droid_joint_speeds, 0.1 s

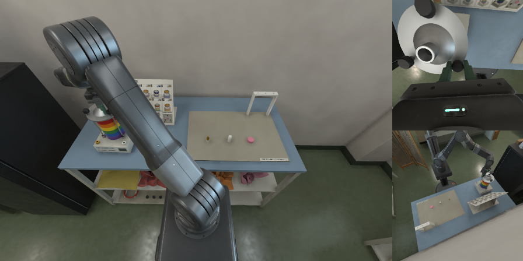R joints -52 49 62 0 70 44, 485 445 1037, 0 0 -100, 15 -99 0, 28. Torso joints 533. Base. Head 1 49. Camera -91 5 1571, 65 1 -76, 2 -100 0

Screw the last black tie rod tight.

[0.00, 0.00, -0.01, 0.00, -0.01, 2.16, 1.00, 0.000, 0.000, 0.000, 0.00, 0.00, 0.00]
